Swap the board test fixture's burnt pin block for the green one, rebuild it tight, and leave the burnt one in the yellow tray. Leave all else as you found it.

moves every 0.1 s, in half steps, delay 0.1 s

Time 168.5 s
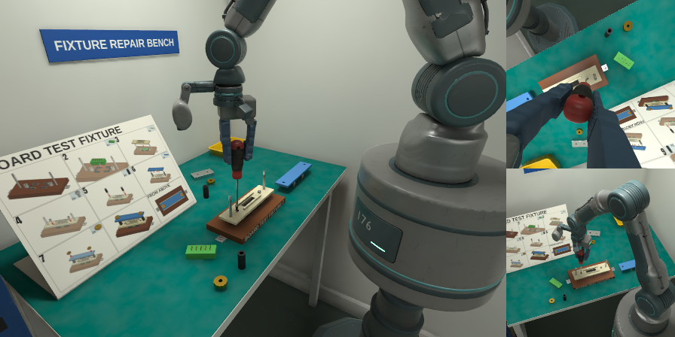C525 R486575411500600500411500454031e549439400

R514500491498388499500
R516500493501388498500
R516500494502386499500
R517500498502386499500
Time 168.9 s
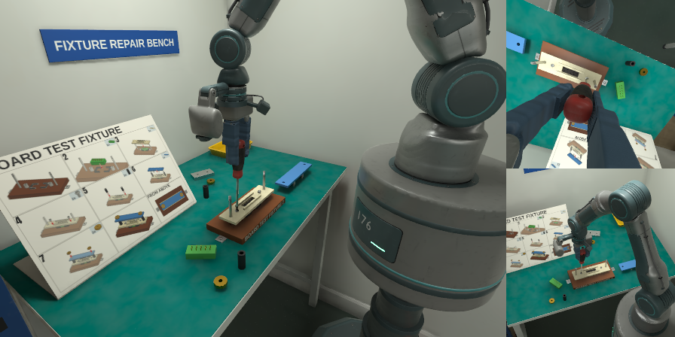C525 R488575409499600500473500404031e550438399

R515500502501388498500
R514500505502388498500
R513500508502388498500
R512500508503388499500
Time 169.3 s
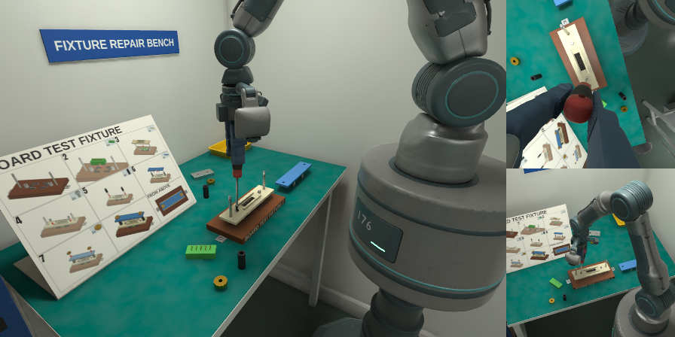C525 R490575410500600499551499414031e551437400

R510500511503388499500
R509500511504388501500
R505500511504388502500
R503500512504388500500
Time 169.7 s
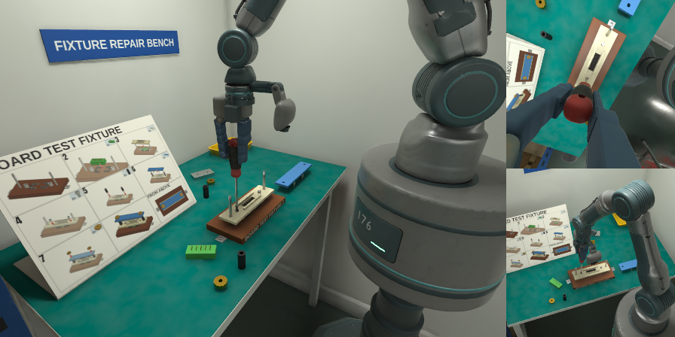C525 R492575412500600499598500478031e552437401

R498498511504388501500
R498500510504390502500
R499500506504410503500
R501500503501436503500
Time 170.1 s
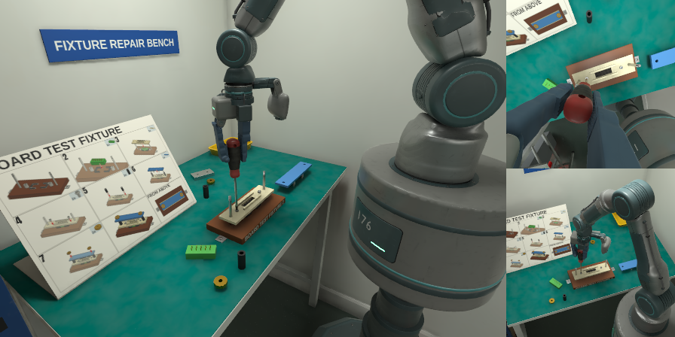C525 R491574414500600500586500551031e551438402

R502500501502464501500
hold
hold
hold
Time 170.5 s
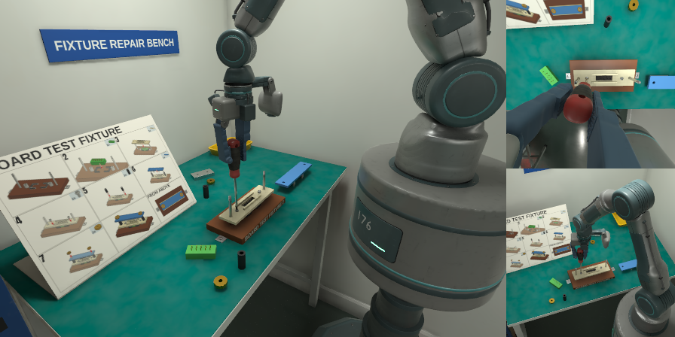C525 R491574415500600500577500564031e551438402

R503490500
R503484500499506502500
R507484495499524502500
R509492489500548500500
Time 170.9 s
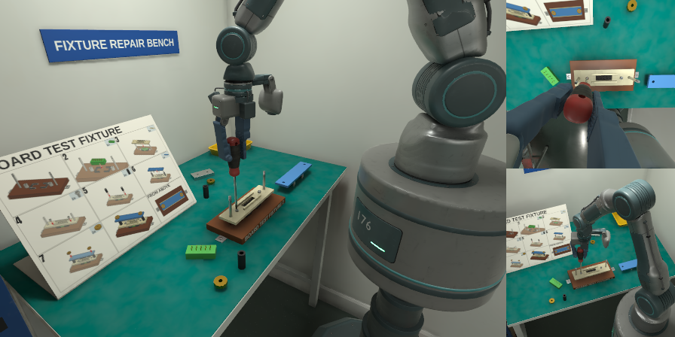C525 R491573415500600500581500559031e553437401

R507494487500576500500
R502496488498598499500
R502496488498610499500
R500496486498612500500
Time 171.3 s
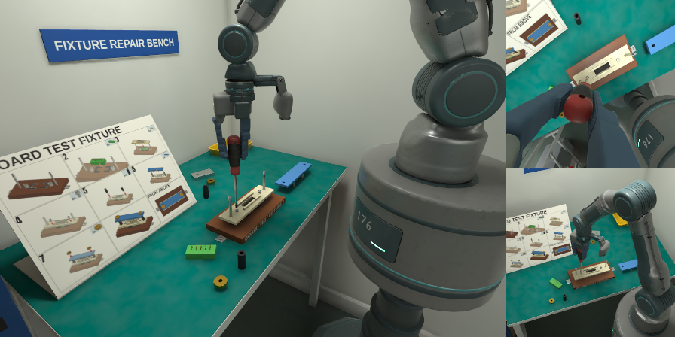C525 R492572412500600500600500497031e553436400

R498496486498610500500
R495496487498610500500
R493496490499612498500
R492496493499612498500
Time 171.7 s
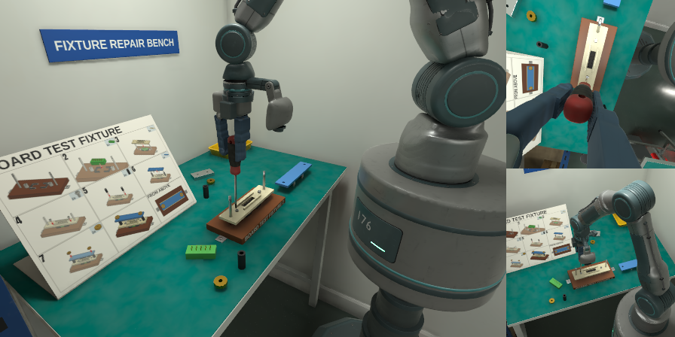C525 R490572410500600500567500426031e553437399

R493496496499612501500
R490496497499612502500
R490494499500612500500
R490496501500612500500
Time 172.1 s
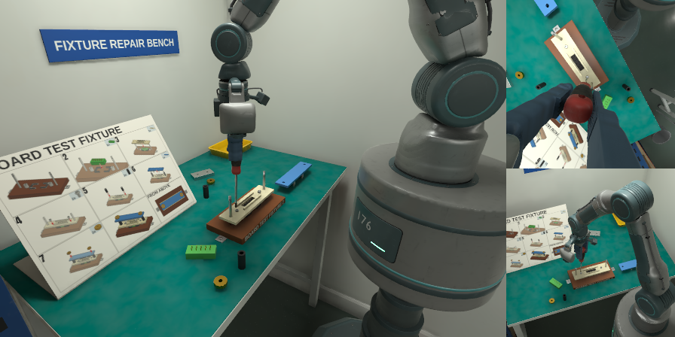C525 R488572409500600500492500400031e551437399

R492496505500612500500
R493496506498612501500
R496496509498612501500
R498496510500612500500
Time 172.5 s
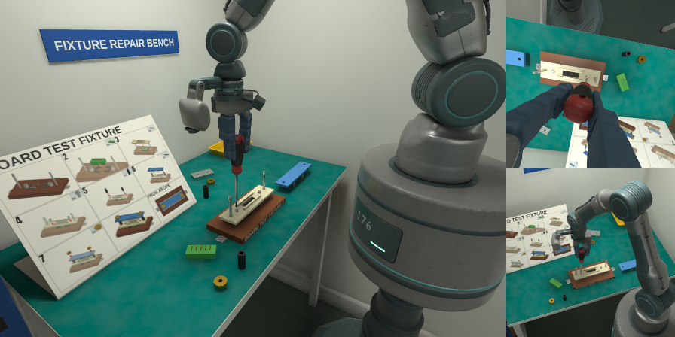C525 R486572411500600499422500438031e550438400

R500496510500612500500
R501494512500610500500
R505496512500610500500
R507496510502612500500
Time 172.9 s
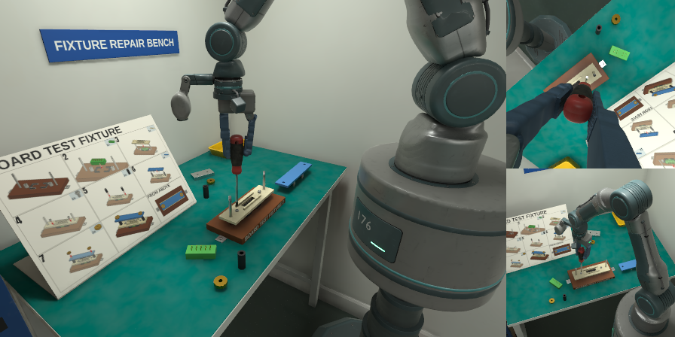C525 R485571414500600499401500513031e550438401

R507496507502612500500
R508494506499608498500
R508496505499590498500
R506496503500566500500
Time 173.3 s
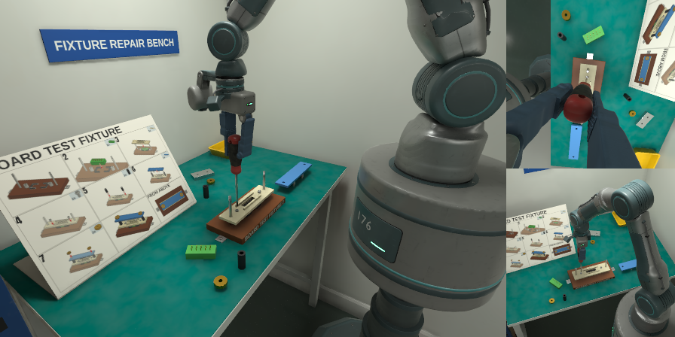C525 R487571415500600500437500578031e551438402

R504498501500536500500
R504496498
hold
hold
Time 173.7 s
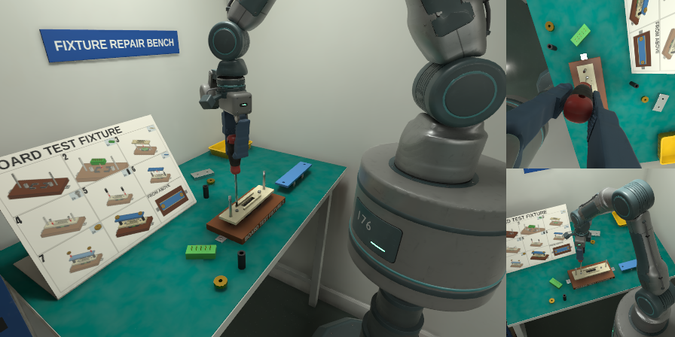C525 R487571415500600500450500587031e551438402

R503506499500500500500
R501514498
R501518498500502500500
R501514498500498500500
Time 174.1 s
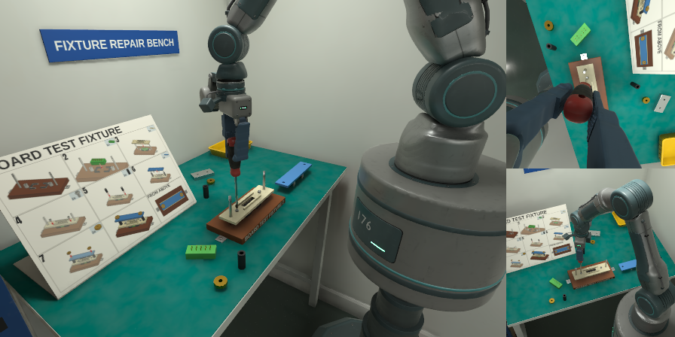C525 R487574415500600500451500587031e549439402

R500508496500478500500
R496502491500452500500
R496502488499422502500
R497502485499400502500
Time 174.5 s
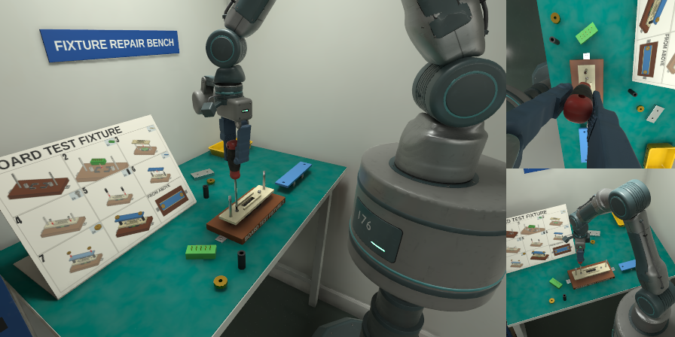C525 R486574414501600501426500567031e548439402

R499502484499390501500
R502502485498388501500
R505502485498386501500
R508502487498386500500
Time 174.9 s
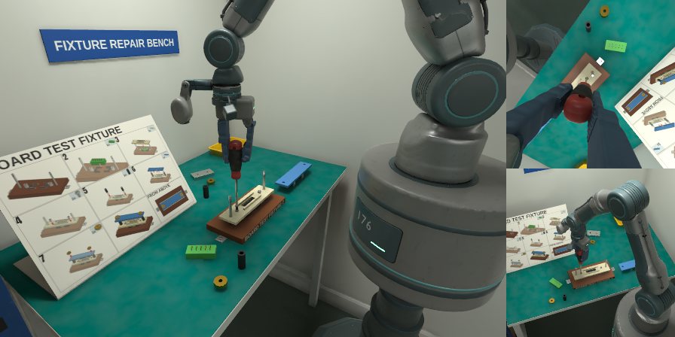C525 R485574412500600501400501494031e548439400

R511502487498386500500
R513502489498386499500
R513502491498386499500
R513502493498388499500
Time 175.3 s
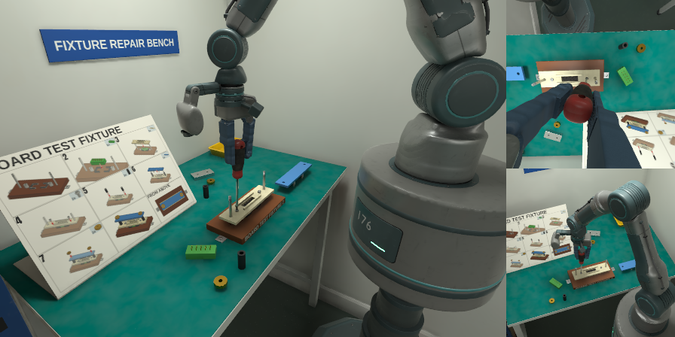C525 R487574410500600500437500423031e549438400

R515502496500388500500
R516502496500386500500
R515502500500386500500
R514502501502386500500
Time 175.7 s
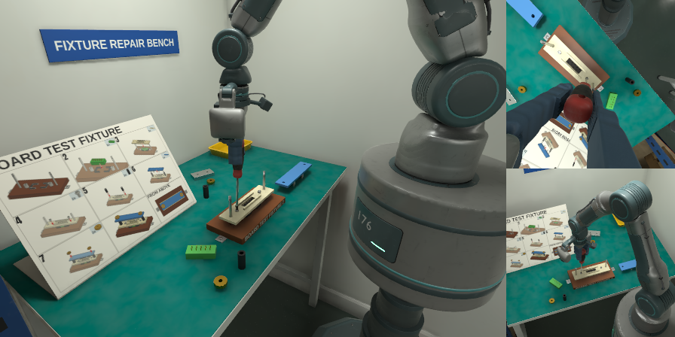C525 R489574409500600500512500401031e551438399

R514502504502388500500
R511502506502386501500
R509502508500386500500
R509500508500386500500
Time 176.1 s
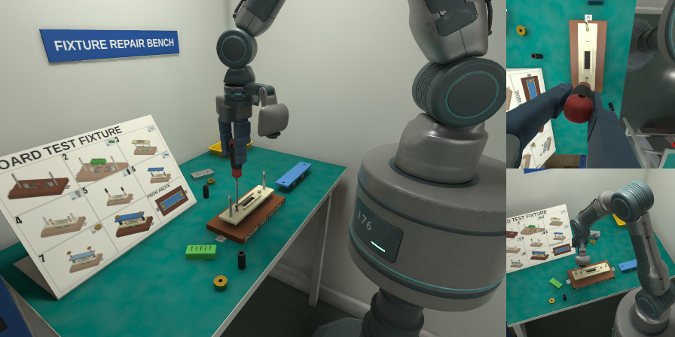C525 R491574411500600500581500441031e552437400

R507502510501388502500
R505500511501388502500
R502500510502386500500
R500500508502390500500
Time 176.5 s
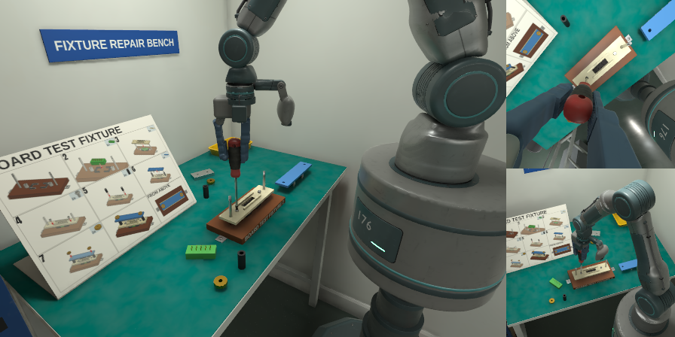C525 R492574413500600500598500518031e552437401

R501500506502410500500
R503502503499434502500
R504502500500462500500
hold
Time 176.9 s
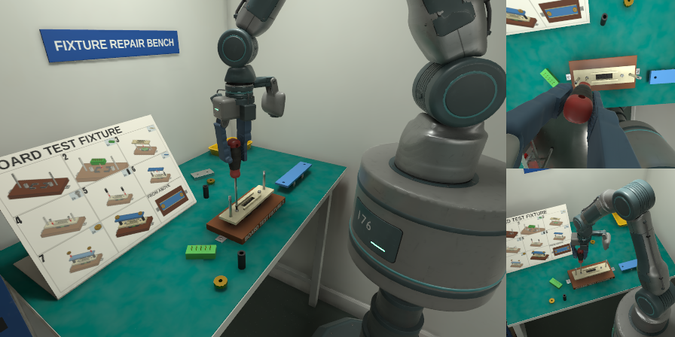C525 R491574414499600500578500563031e552437402

hold
hold
R503492500
R502484501498504499500
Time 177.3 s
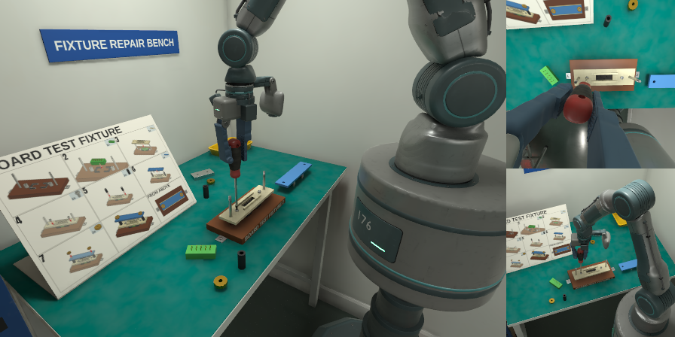C525 R491574414500600500577500564031e552437401

R504484495498522499500
R506492489500546500500
R505496486500576500500
R503496486500598500500
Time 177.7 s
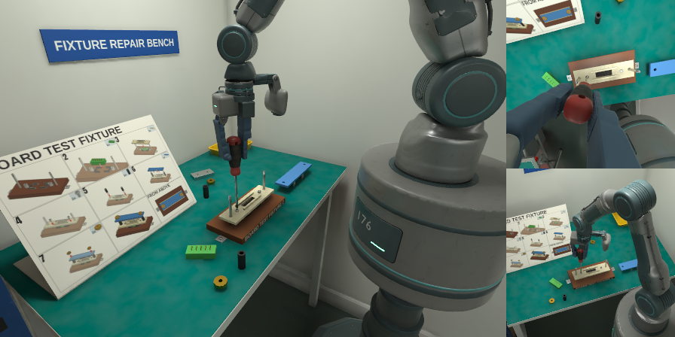C525 R492573413500600500593500536031e553436401

R501496487498610499500
R500496488498612500500
R496496488498612500500
R495496489500610500500
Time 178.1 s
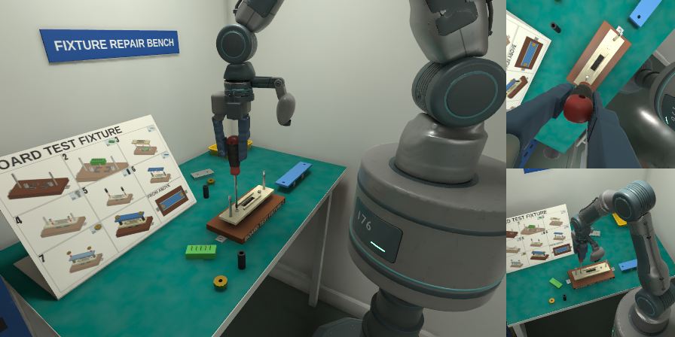C525 R491572411500600500591500458031e553436400

R493496490500610500500
R492496493498612501500
R491496495497612500500
R489494498498612499500
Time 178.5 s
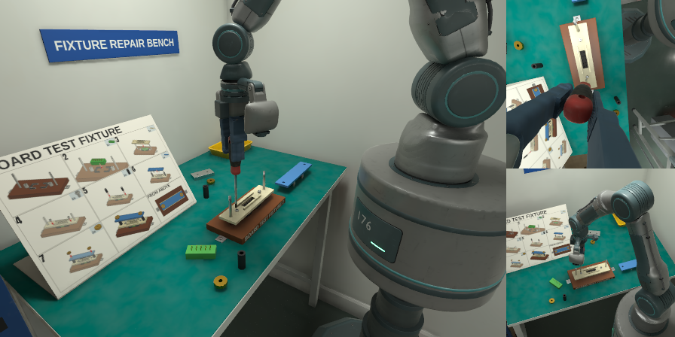C525 R489572409500600499532499405031e552437399

R489494501500612500500
R490496503500612500500
R492498505500612500500
R494496508500612500500
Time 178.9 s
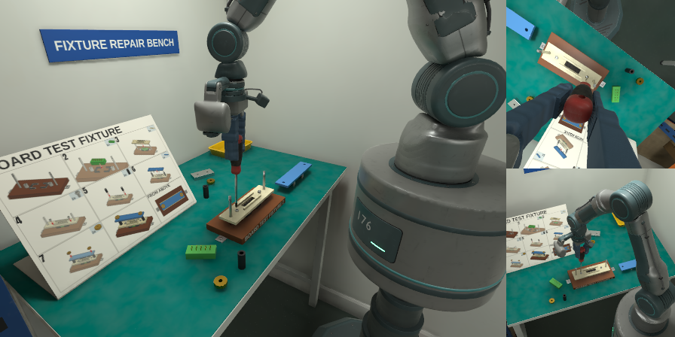C525 R486572410501600499453500412031e550438400

R496496509501612502500
R498496510501612502500
R501496511500612500500
R503494513500612500500
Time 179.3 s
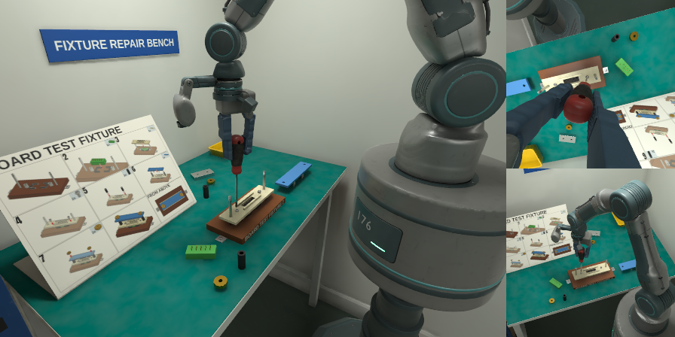C525 R485572412500600500404500474031e550438401

R505494512500612500500
R508496508500610500500
R509496507500612500500
R509496507500608500500
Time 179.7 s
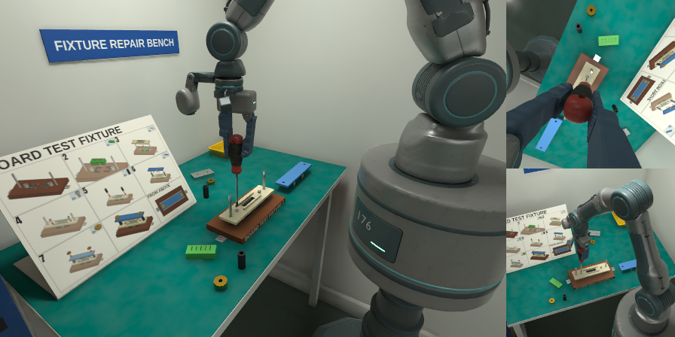C525 R486571415500600500415500552031e551438401

R508496505500590500500
R507496502500564500500
R504496498500534500500
R504498498500512500500
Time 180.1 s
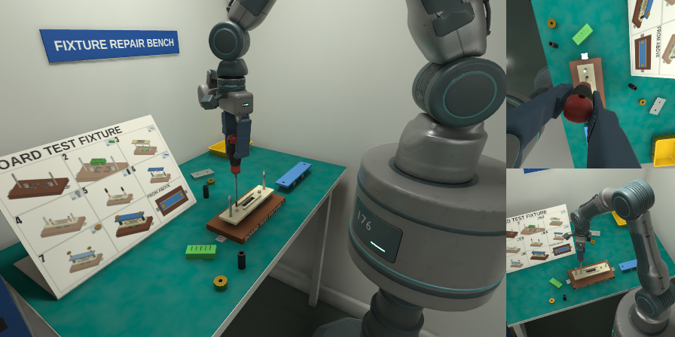C525 R487571415500600500449500586031e552437402

R503498499
R503498499500502500500
hold
hold
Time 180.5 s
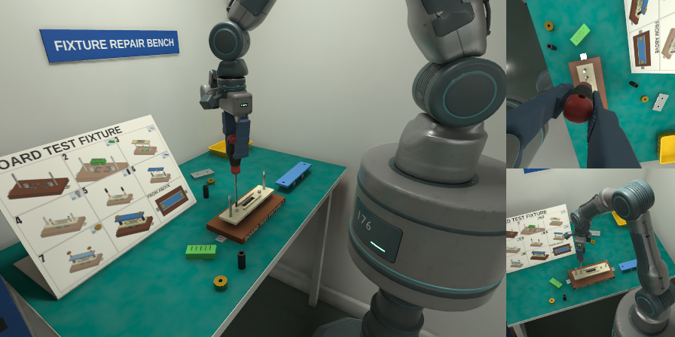C525 R487571415500600500451500587031e551437402

R504504497
R504510497500498500500
R503514499
R501512498500496500500
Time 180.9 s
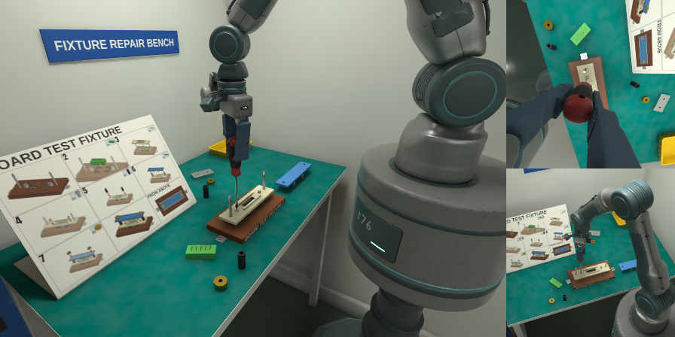C525 R487573415500600500450500587031e550438402

R499508495500478500500
R496502491500454500500
R495502490499424502500
R497500487499400502500
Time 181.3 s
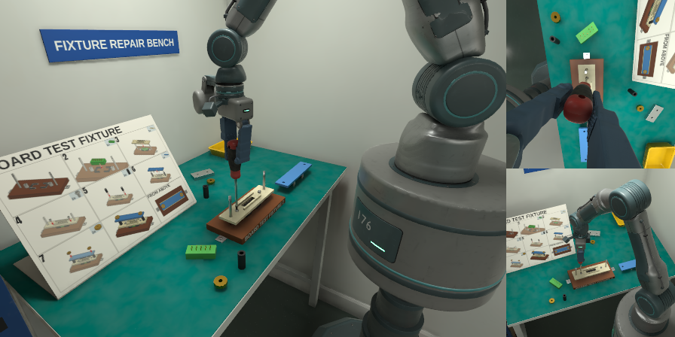C525 R486574414501600501426500567031e548439401

R498500486499388501500
R501500486498386501500
R504500486498388501500
R508500487498388500500
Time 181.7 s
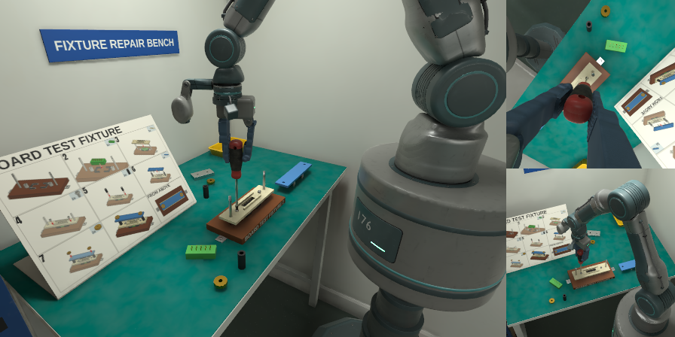C525 R485574412500600501400500493031e548439400

R509500487498386500500
R511500489498386499500
R512500490498388499500
R513500493498388499500
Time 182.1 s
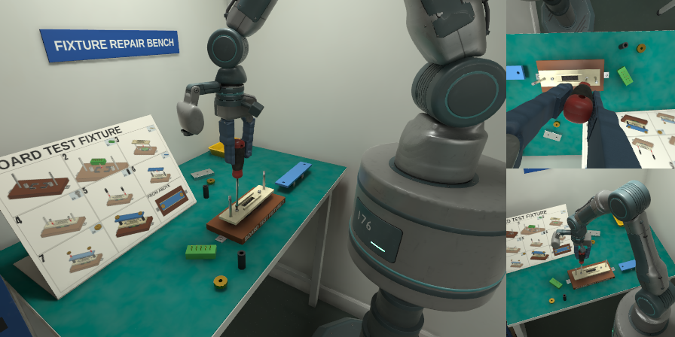C525 R487574410499600500437500423031e549438400

R513500494500386500500
R513500495502386499500
R514500498502388499500
R512500501500388500500
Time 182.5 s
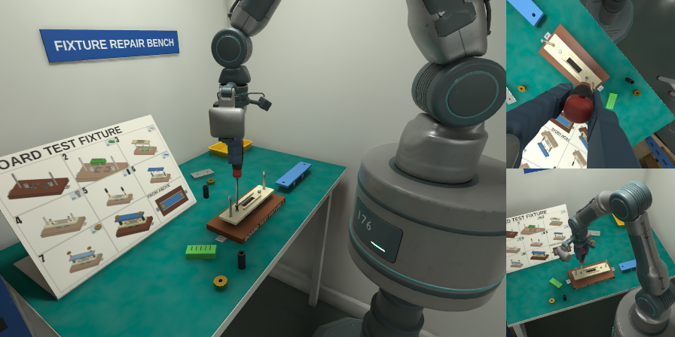C525 R489574409500600500513500401031e551438399

R514500504500386500500
R511500504502386501500
R511500504502388501500
R509500508501388501500
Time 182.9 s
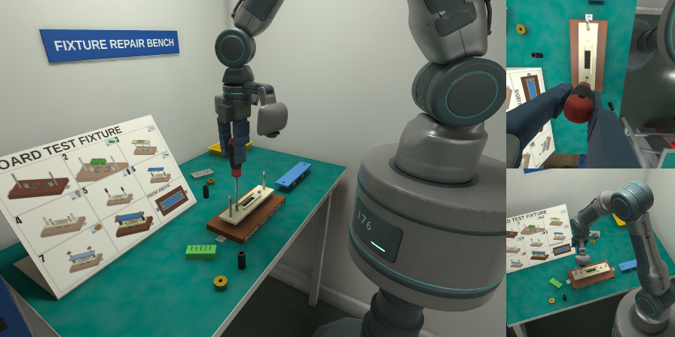C525 R491574410500600500581500441031e552437400

R507500510500386500500
R505500511501386502500
R504500509502388502500
R502500508502392502500
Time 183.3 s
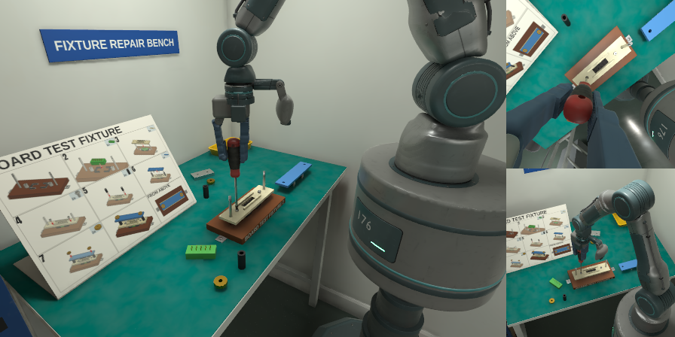C525 R492574413500600500598500519031e552437401

R501500504502410500500
R501500503500434500500
R503500499499464502500
R504500498499486502500
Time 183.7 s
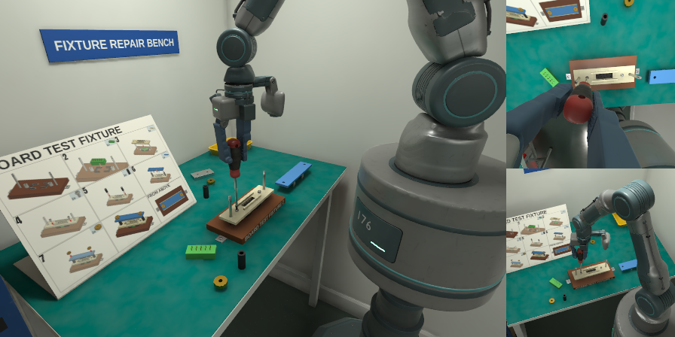C525 R491574414500600501578499563031e552437401

hold
hold
R503492500
R502484501497504500500
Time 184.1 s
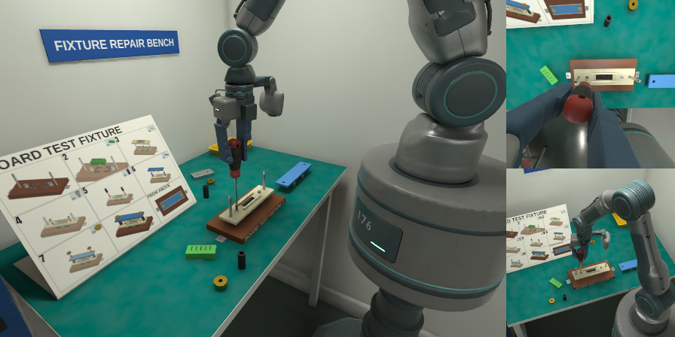C525 R491574414500600501577500564031e552437401

R504484495497522500500
R505490491500546500500
R505496486500576500500
R503496488500600500500
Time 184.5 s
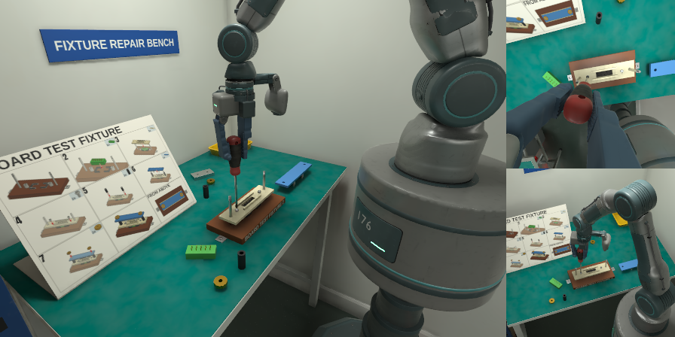C525 R492572413500600500593500537031e554436400

R501496487498610499500
R498496487498610500500
R496496488498610500500
R493496489498612500500
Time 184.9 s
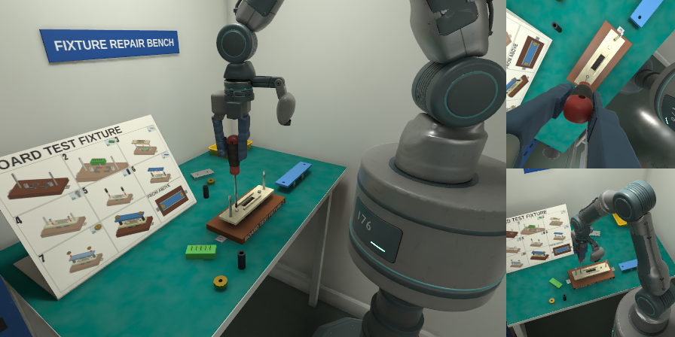C525 R491572410500600500591500459031e553436400

R492496493497612499500
R492496493499612498500
R490496496500612500500
R489496498500612500500
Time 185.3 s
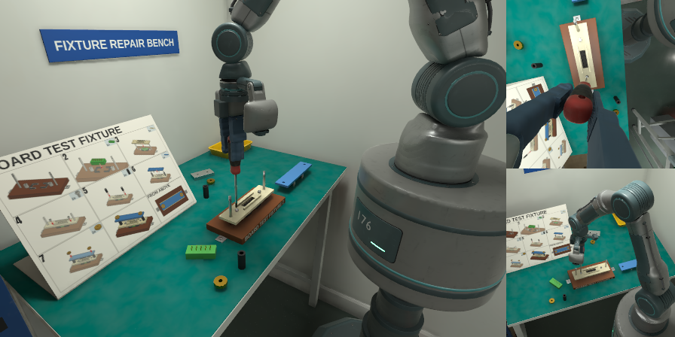C525 R489572409500600500532500405031e552437399

R491496501499610502500
R493496505500612500500
R493494507500612500500
R494496508500612500500
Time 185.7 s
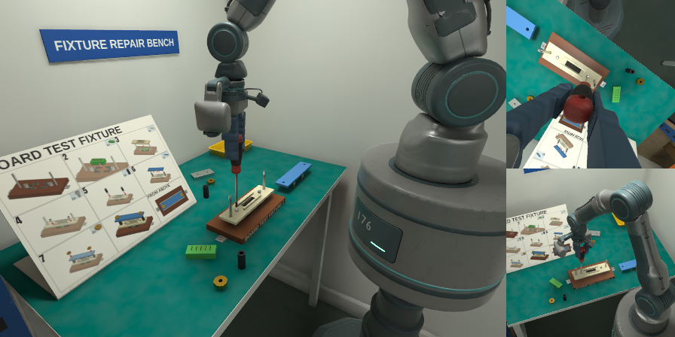C525 R486571410500600500453500412031e551438400

R496496509500612500500
R500496510500612500500
R501494511500612500500
R504496511500612500500
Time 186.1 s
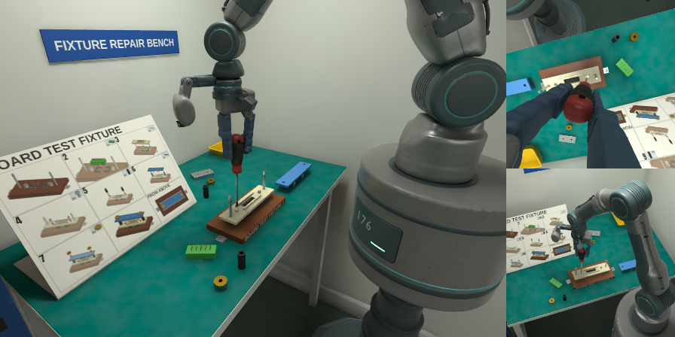C525 R485571413501600500404501473031e550438401

R506496510500612500500
R509496509502612500500
R509494507502612500500
R510496505500608500500
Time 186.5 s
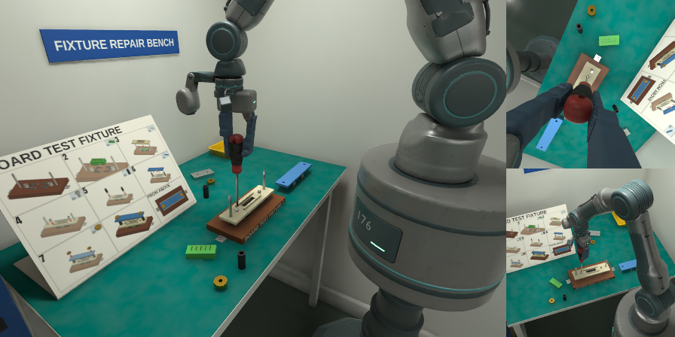C525 R486571415500600500414500552031e551438401

R509496504500588500500
R507496502500564500500
R503496500500536500500
R503498499
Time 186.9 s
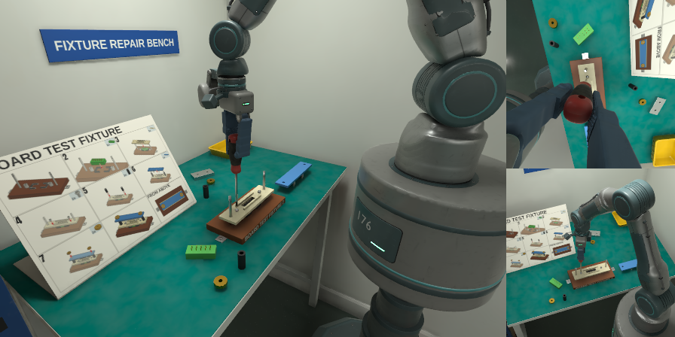C525 R487571415500600500449500586031e552437402

hold
hold
R503504499500502500500
R503512499
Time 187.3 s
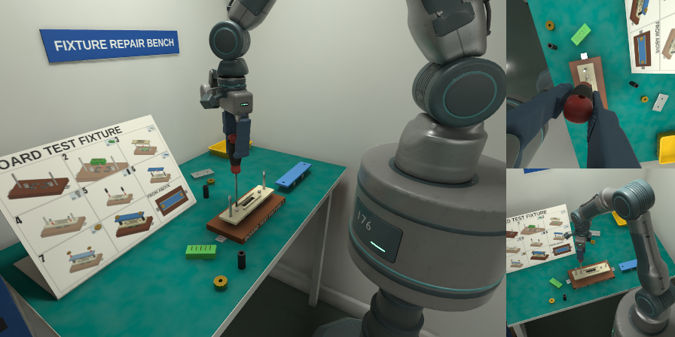C525 R487571415500600500450500587031e551438402

R503516499
R503514499500496500500
R499506497500478500500
R495500493500454500500
